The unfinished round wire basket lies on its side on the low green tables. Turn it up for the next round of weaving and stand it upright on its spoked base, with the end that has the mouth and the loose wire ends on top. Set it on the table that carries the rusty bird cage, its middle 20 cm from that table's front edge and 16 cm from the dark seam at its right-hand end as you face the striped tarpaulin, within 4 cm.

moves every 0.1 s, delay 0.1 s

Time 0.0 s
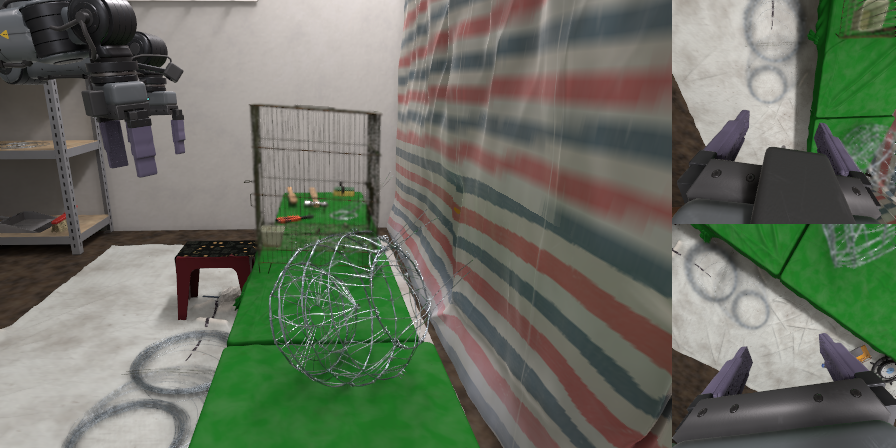C517 R418540435504600506572501430094e326494427 L398544515503600495599496484094e310495547

hold
B505500500
B517500500
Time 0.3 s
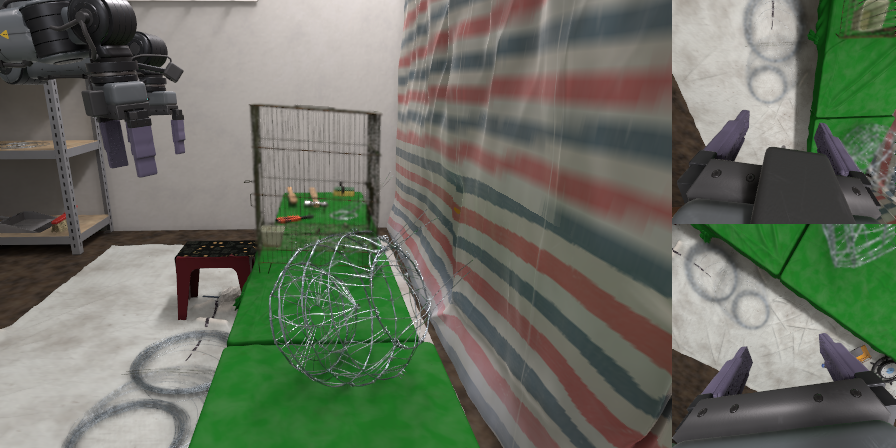C517 R418540435504600506572502430094e326494428 L398544515503600495599496484094e310495547

B529500500
B532500500
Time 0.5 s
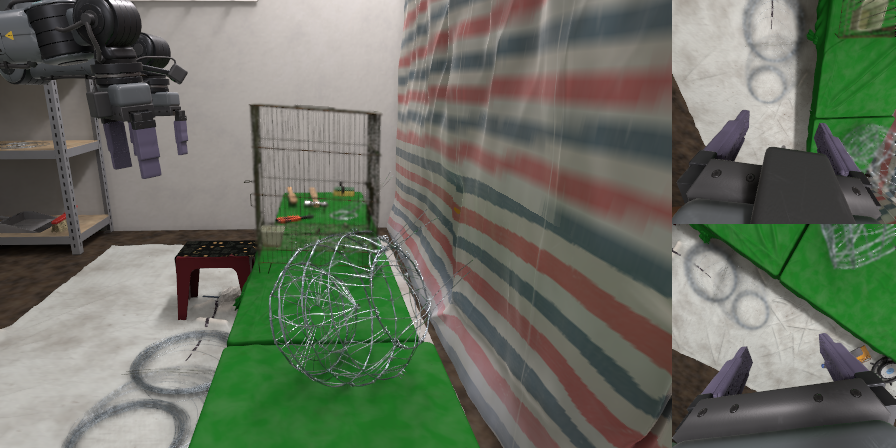C517 R421540435504600506572502430094e329494428 L401545515503600495599496484094e313495547

B523500500
hold
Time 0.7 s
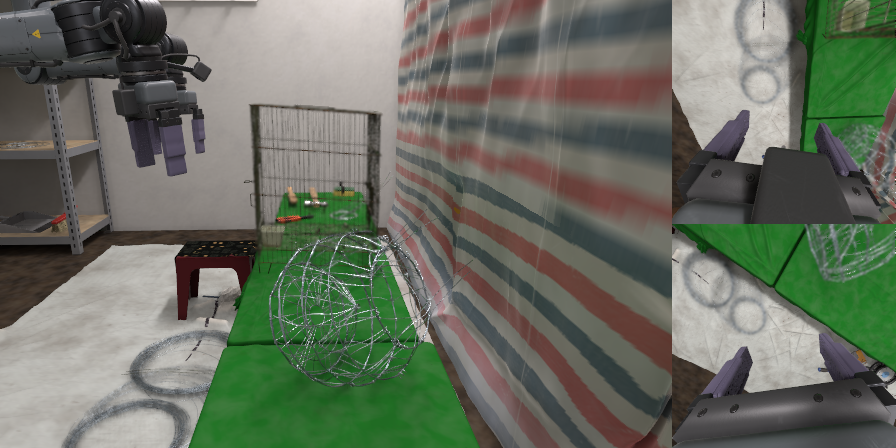C517 R431539435505600506572501430094e336494428 L411544516504600495599495484094e321495548

hold
hold
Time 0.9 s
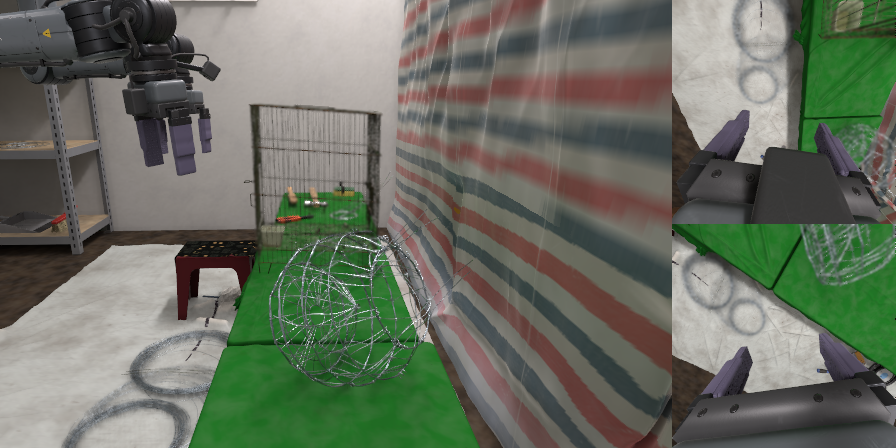C517 R431539435504600506572501430094e339494428 L411544516504600495599496484094e324495548

hold
hold
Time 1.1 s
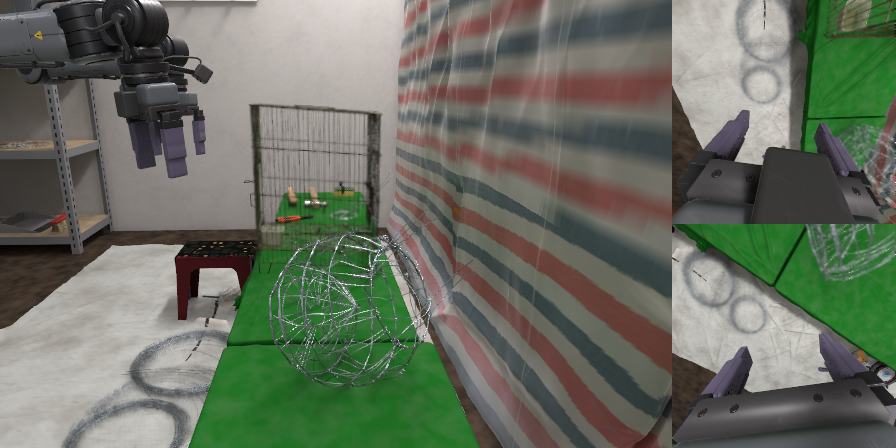C517 R429540435504600506572502430094e338494428 L409545516503600495599496484094e323495548

hold
hold
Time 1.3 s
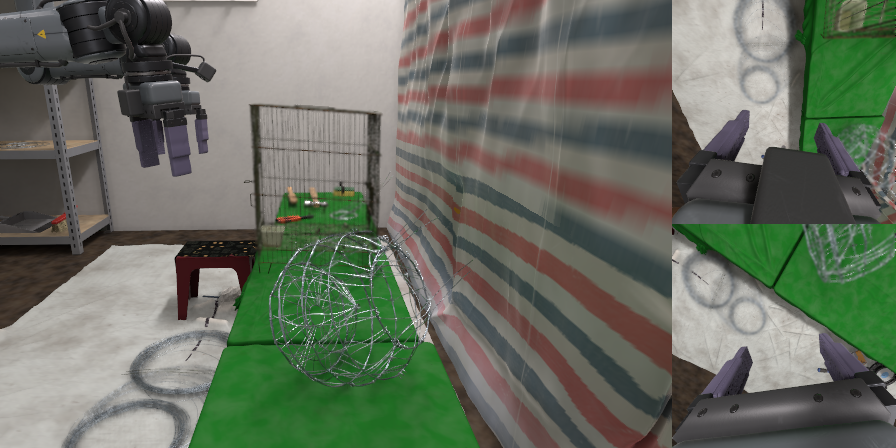C517 R430539435504600506572501430094e338494428 L411544516504600495599496484094e323495548

hold
hold
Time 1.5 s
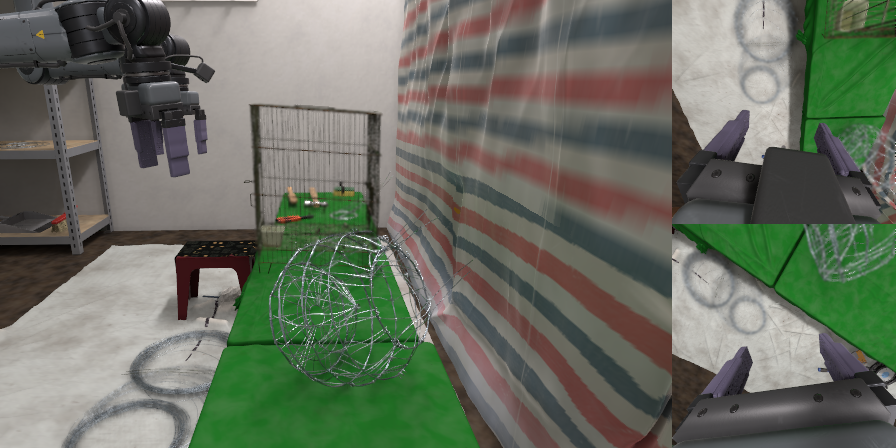C517 R430540435504600506572502430094e338494428 L410544516503600495599496484094e323495548

R512495497501498498482 L502499505501500496500
R523491494502496495500 L502498511501500492500
